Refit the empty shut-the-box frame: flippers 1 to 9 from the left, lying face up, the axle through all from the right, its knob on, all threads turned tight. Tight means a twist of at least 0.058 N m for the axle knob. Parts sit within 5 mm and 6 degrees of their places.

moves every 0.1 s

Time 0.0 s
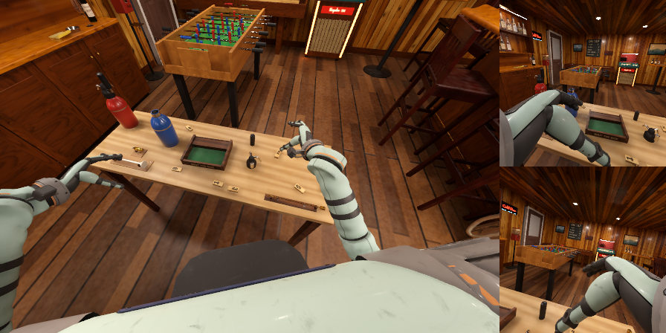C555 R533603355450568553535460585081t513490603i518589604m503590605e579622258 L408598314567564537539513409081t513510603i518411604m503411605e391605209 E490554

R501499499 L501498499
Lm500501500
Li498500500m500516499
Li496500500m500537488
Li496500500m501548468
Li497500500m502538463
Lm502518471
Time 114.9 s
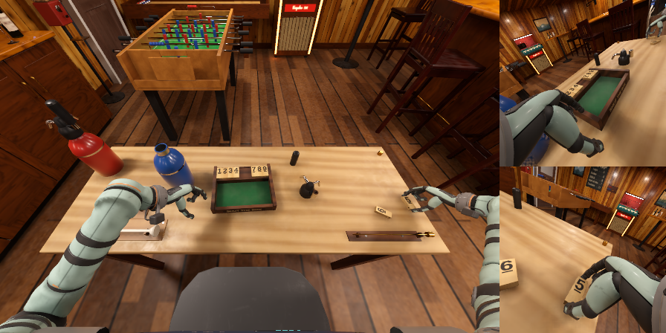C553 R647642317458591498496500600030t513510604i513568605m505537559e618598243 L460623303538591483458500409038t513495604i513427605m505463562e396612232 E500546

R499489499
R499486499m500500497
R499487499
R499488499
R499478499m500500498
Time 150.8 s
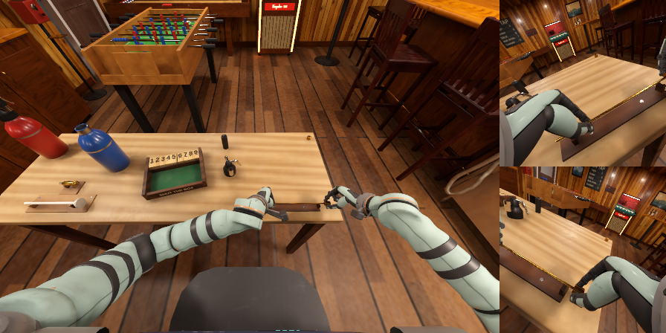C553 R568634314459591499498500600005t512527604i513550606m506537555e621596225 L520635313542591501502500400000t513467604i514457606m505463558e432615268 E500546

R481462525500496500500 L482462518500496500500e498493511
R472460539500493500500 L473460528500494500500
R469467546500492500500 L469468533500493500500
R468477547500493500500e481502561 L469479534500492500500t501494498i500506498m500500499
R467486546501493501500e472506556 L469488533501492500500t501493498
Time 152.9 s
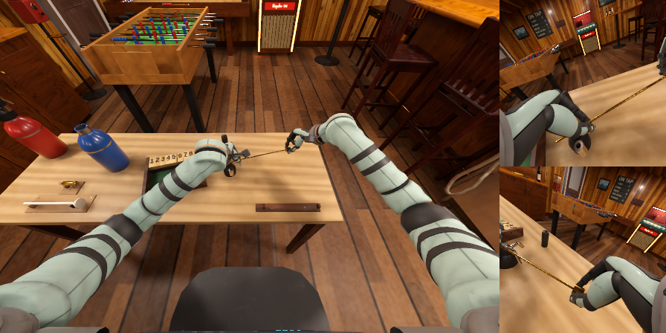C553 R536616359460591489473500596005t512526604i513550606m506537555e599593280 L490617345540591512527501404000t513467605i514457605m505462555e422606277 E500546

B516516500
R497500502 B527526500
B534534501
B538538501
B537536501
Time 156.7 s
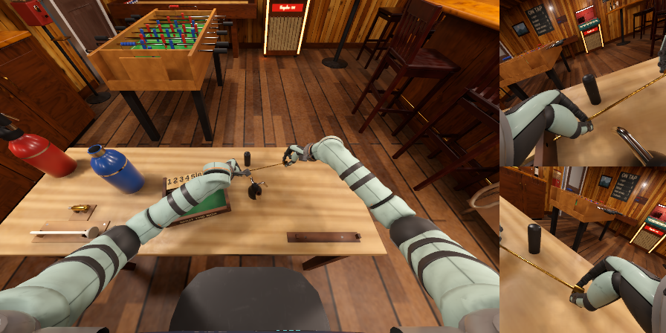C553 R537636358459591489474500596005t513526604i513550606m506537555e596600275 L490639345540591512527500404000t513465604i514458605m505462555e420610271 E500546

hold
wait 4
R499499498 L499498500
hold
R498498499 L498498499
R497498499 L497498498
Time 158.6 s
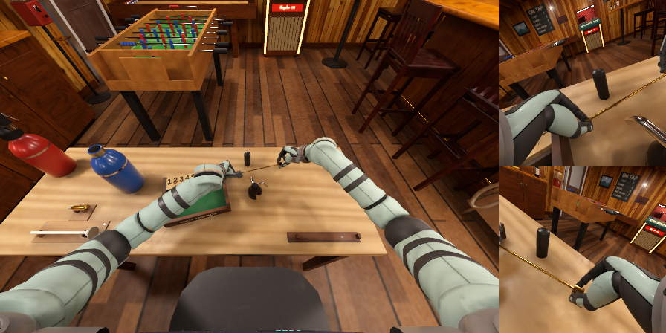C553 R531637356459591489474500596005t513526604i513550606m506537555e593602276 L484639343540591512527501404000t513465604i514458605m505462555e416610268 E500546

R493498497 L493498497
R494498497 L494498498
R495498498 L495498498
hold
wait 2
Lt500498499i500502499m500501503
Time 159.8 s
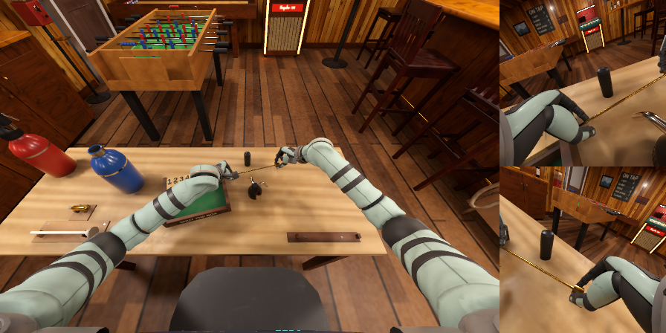C553 R528637356459591489474500596005t513526604i513550606m506537555e592602276 L482638342540591512527501404005t512474604i513448605m505463561e413610267 E500546

Lm500500501
hold
L500498499
L500495499
R499498498 L500491499
L499486499
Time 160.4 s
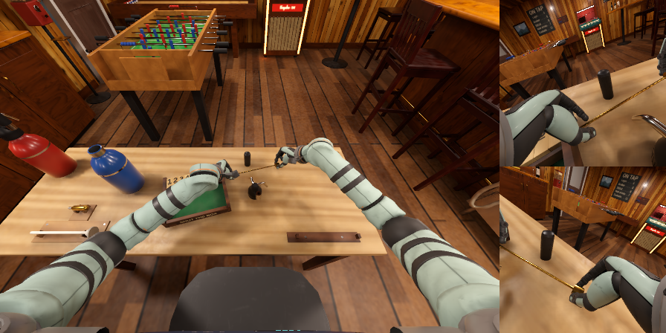C553 R528636356459591489474500596005t513526604i513550606m506537555e592602276 L482637342540591512527501404007t512475604i513447605m505463562e413609267 E500546

R496499498 L499485499t500506500i499494500
R491499497 L500488499t500507500i499492500
R487498495 L500485499i500493500e498495507
R483498494 L500475499
R480498494 L500463499
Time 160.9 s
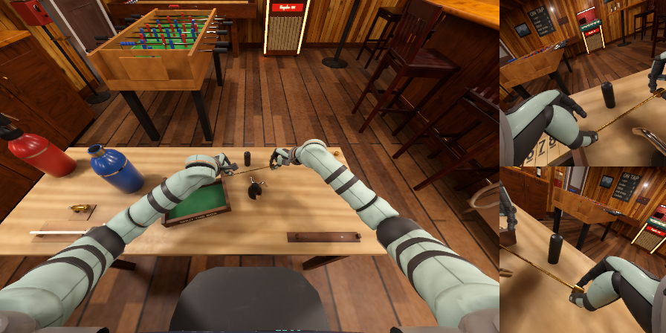C553 R522637354460591489474500596005t513526604i513550606m506537555e590603276 L481626342540591512527501404018t512481604i513440605m505463562e413607270 E500546

R479498494 L500451499
R479498493 L498447500500500501500e505484522
R479498493 L495448502499499504500
R479498493 L483456506496496511500
R479498493 L466469513493493520500
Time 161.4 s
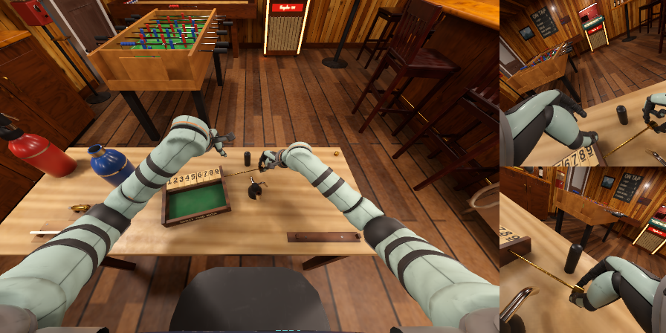C553 R510636350459591489474500596005t513526604i513550606m506537555e583606277 L475601345528595509531500405018t512482604i513439605m505463562e416599282 E500546

R480498494 L459481516492491524500
R479498493 L462491515492491523500
R479498493 L473496511493493516500
R479498493 L488498504
R480498493 L497499499500499502500
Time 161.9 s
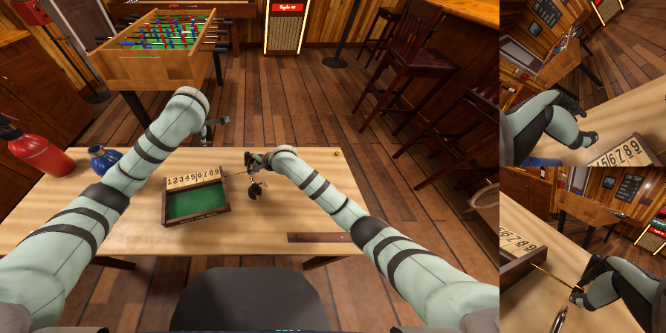C553 R499636347460591489474500596005t513526604i513550606m506537555e576607277 L460597350501600500541500409018t512482604i513439605m505463562e417589290 E500546

R480498493
R479498493 L500499498500500501500
R479498494
R480498494
R480498493 L500498499
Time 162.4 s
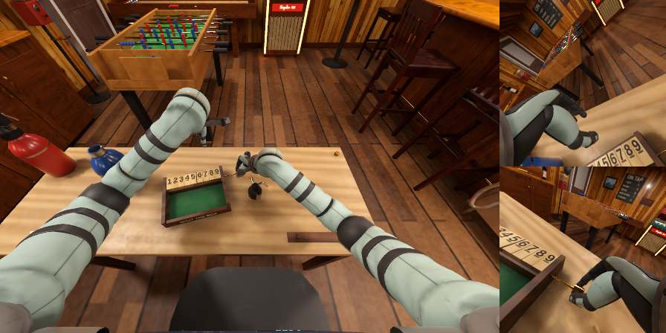C553 R487636344460591489474500596005t513526604i513550606m506537555e568609278 L460598350500600500542500409018t512482604i513439605m505463562e417589290 E500546

R480498493
R480498493t500507498e490495507
R483498494e495492510
R487498495e496493508
R491498496e497494507
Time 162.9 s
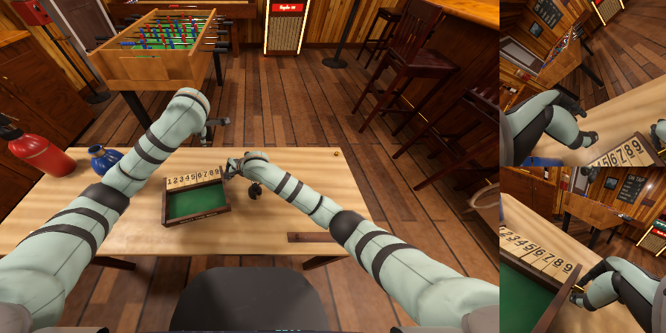C553 R478636341460591489474500596005t513526604i513550606m506537555e563607281 L460598350500600500542500409018t512482604i513439605m505463562e417589290 E500546

R495498498e500494506
Re501496505
hold
hold
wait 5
L502499498
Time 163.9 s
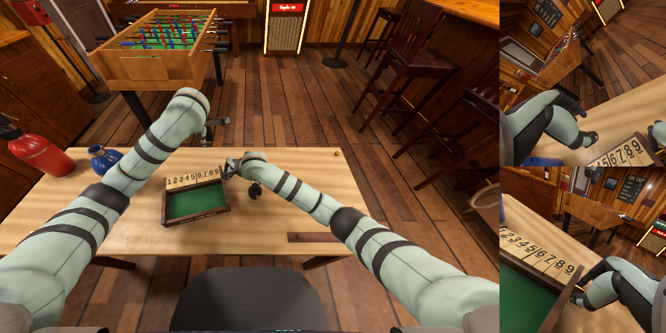C553 R477636341459591489474500596005t512526604i513550606m506537555e563605283 L460597350500600500542500409018t512482604i513439605m505463562e417589290 E500546

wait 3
Rt501504499i501496499
Rt499500500i500499500
Rt500499500i500501500
Rt500498500i500502500
Rt500498500i499502500
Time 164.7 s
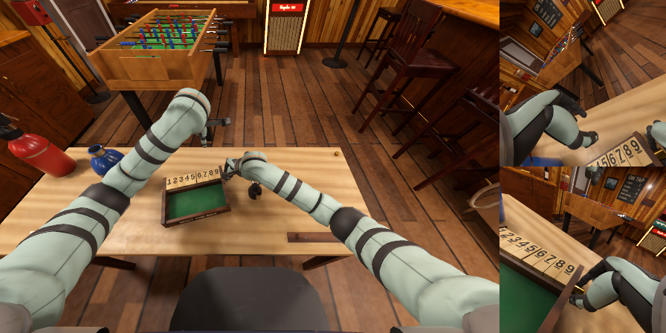C553 R477636341459591489474500596008t512524605i513552606m506537555e563605283 L461598350500600500542500409018t512482604i513439605m505463562e417589290 E500546

Rt500497500i499503500
Rt500494500i499508500m500500502
Rt501496500
Ri500505499m500498504
Rm500498504
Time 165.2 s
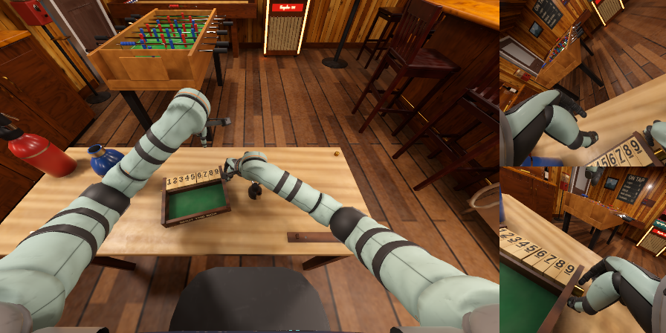C553 R477636341459591489474500596016t513520605i512559605m506536558e563605283 L461598350500600500542500409018t512482604i513439605m505463562e417589290 E500546

hold
Rm499501503
R501497499
R502494499m500501501
R504487500m500501501
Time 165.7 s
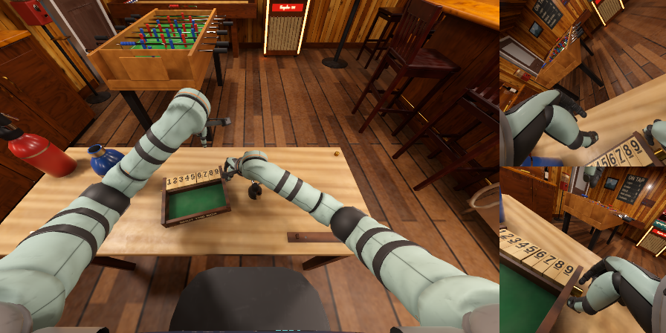C553 R477635341460591489474500596016t513519605i513560605m505536561e564605283 L461598350500600500542500409018t512482604i513439605m505463562e417589290 E500546

R505480500
R505480500t500499500i500501500
R503486500
R501488499
R502485499t500499500
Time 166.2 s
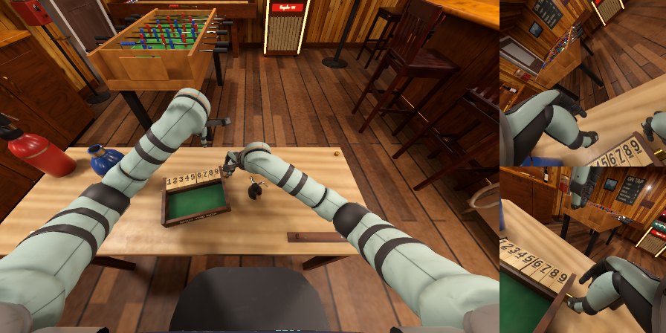C553 R479626341459591489474500596018t513519604i513561605m505537562e565603285 L461598350500600500542500409018t512482604i513439605m505463562e417589290 E500546

R508484500500503501500
R518488500500508503500
R533494500499513505500
R548497502499519507500
R558499502500524508500
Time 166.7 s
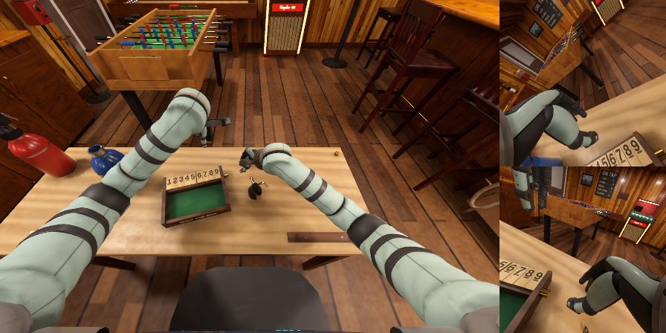C553 R493622342451587497493500600018t513518604i513561605m505537562e574607279 L461598350500600500542500409018t512482604i513439605m505463562e417589290 E500546

R563500502501527509500
R565500502502528510500e528514463
R565500502503528510500e525512463
R564500503504528509500e517511463
R564501503504528508500e511511464 L500498499
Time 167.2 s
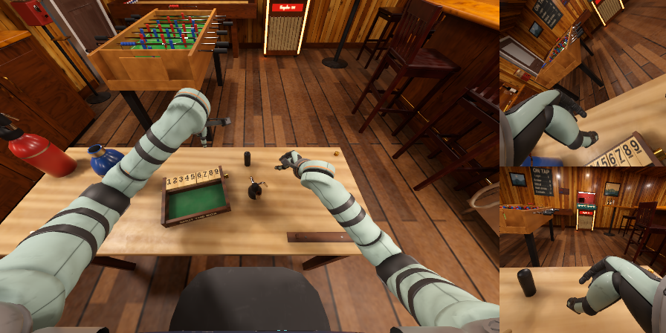C553 R528622346442577529544500590018t513518604i513561605m505537562e588615258 L461598350500600500542500409018t512482604i513439605m505463562e417589290 E500546

R564501502505528508500e507509466
R563501502507528508500e502509468
R562500502508528506500e497508473
R563500502508529505500e493508478
R562500503509529505500e489508484
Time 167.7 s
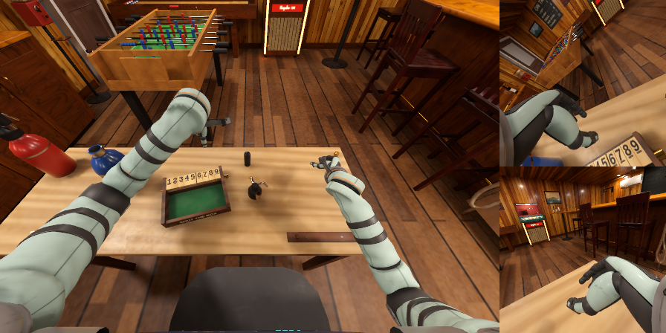C553 R567622349460562568586500551018t513518604i513561605m505537562e590619242 L461598350500600500542500409018t512482604i513439605m505463562e417589290 E500546

R560500503509528504500e487507490
R554501503508525503500e487506496
R544501502508521502500e488504501
R531500501506515500500
R517499501503509500500
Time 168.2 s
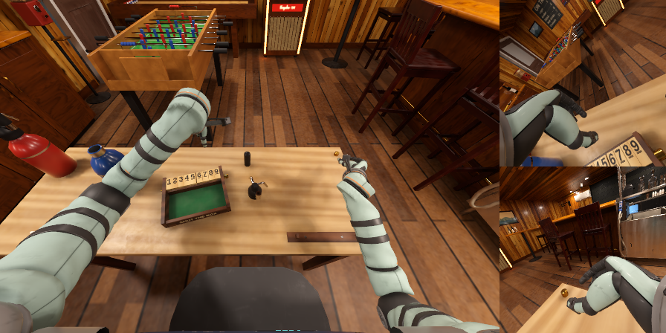C553 R592623351486550585599500516018t513518604i513561605m505537562e585622239 L461598350500600500542500409018t512482604i513439605m505463562e417589290 E500546

R507499500
hold
hold
hold
B500504500
B499516500
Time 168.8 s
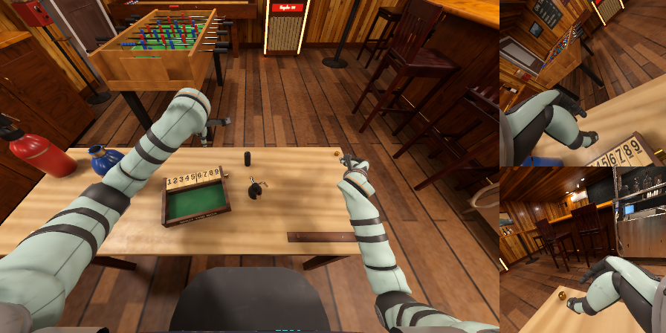C553 R592623352488550586599500514018t513518604i513561605m505537562e583622240 L460597350499600500542500409018t512482604i513439605m505463562e416589290 E500546

B498532500
B497544499
B496548499
B497544499
B498533500
